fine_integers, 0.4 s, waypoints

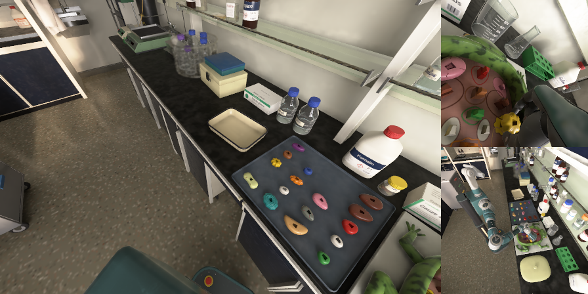R 300 -573 59, -17 -12 -98, 57 -82 0, 21, tips 15 22 125, 15 70 126, 6 45 66, -10 42 59, -22 41 53. Base. Head 27 49. Camera 119 30 603, 58 30 -76, 46 -89 0
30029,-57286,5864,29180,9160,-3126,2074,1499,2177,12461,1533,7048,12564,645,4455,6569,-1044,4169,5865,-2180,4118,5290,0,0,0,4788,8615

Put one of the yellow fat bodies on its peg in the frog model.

29919,-57257,5555,28982,9712,-3095,586,1524,2927,12350,1611,6296,12434,646,4463,6571,-1058,4185,5856,-2127,4037,5337,1,-9,0,4787,8615
